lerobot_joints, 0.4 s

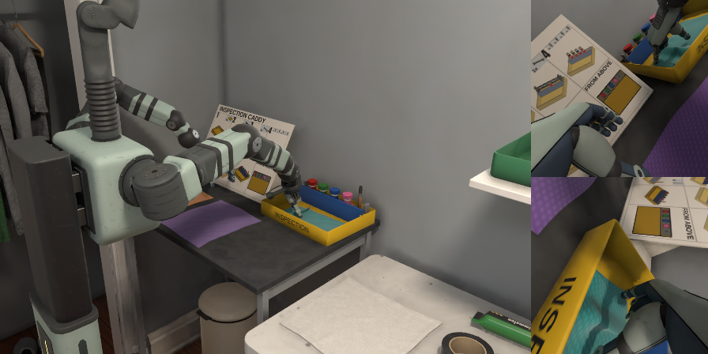R joints 103 -14 5 52 -8 -16 -49, 673 -14 20, 25 -26 -93, 50 86 -11, 61, tips 13 -11 103, 13 90 104, 5 36 62, -8 34 56. L joints 121 50 40 109 28 13 -43, 543 228 82, 2 -14 -99, -99 14 -4, 65, tips 12 0 104, 18 -78 105, 3 -78 105, -11 -79 102. Torso joints 735. Base. Camera -387 -1096 757, 60 70 -38, 76 -65 0
{"right_j1.pos": 102.9, "right_j2.pos": -14.3, "right_j3.pos": 5.2, "right_j4.pos": 51.6, "right_j5.pos": -8.3, "right_j6.pos": -15.8, "right_j7.pos": -48.7, "right_grip.pos": 76, "right_thumb_x.pos": 12.6, "right_thumb_y.pos": -10.6, "right_thumb_z.pos": 103.2, "right_index_x.pos": 13.5, "right_index_y.pos": 89.6, "right_index_z.pos": 103.7, "right_middle_x.pos": 4.8, "right_middle_y.pos": 36.2, "right_middle_z.pos": 62.5, "right_ring_x.pos": -8.4, "right_ring_y.pos": 34.1, "right_ring_z.pos": 55.8, "left_j1.pos": 121.3, "left_j2.pos": 50.0, "left_j3.pos": 40.3, "left_j4.pos": 109.1, "left_j5.pos": 28.3, "left_j6.pos": 13.0, "left_j7.pos": -43.0, "left_grip.pos": 81, "left_thumb_x.pos": 12.4, "left_thumb_y.pos": -0.2, "left_thumb_z.pos": 104.3, "left_index_x.pos": 18.0, "left_index_y.pos": -78.3, "left_index_z.pos": 105.3, "left_middle_x.pos": 3.0, "left_middle_y.pos": -78.1, "left_middle_z.pos": 105.0, "left_ring_x.pos": -10.8, "left_ring_y.pos": -78.7, "left_ring_z.pos": 102.3, "t1.pos": 734.6, "forward.pos": 0.0, "left.pos": 0.0, "turn_left.pos": 0.0}

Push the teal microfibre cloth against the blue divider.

{"right_j1.pos": 100.0, "right_j2.pos": -14.3, "right_j3.pos": 4.9, "right_j4.pos": 45.7, "right_j5.pos": -8.0, "right_j6.pos": -19.1, "right_j7.pos": -48.8, "right_grip.pos": 76, "right_thumb_x.pos": 12.3, "right_thumb_y.pos": -10.2, "right_thumb_z.pos": 103.1, "right_index_x.pos": 13.0, "right_index_y.pos": 91.4, "right_index_z.pos": 102.9, "right_middle_x.pos": 4.8, "right_middle_y.pos": 36.7, "right_middle_z.pos": 62.4, "right_ring_x.pos": -8.4, "right_ring_y.pos": 34.1, "right_ring_z.pos": 55.7, "left_j1.pos": 121.2, "left_j2.pos": 50.0, "left_j3.pos": 40.4, "left_j4.pos": 109.1, "left_j5.pos": 28.3, "left_j6.pos": 13.0, "left_j7.pos": -43.0, "left_grip.pos": 81, "left_thumb_x.pos": 12.4, "left_thumb_y.pos": 0.2, "left_thumb_z.pos": 104.3, "left_index_x.pos": 17.9, "left_index_y.pos": -78.5, "left_index_z.pos": 105.3, "left_middle_x.pos": 3.0, "left_middle_y.pos": -78.3, "left_middle_z.pos": 105.0, "left_ring_x.pos": -10.8, "left_ring_y.pos": -79.0, "left_ring_z.pos": 102.2, "t1.pos": 734.5, "forward.pos": 0.0, "left.pos": -0.1, "turn_left.pos": 0.0}
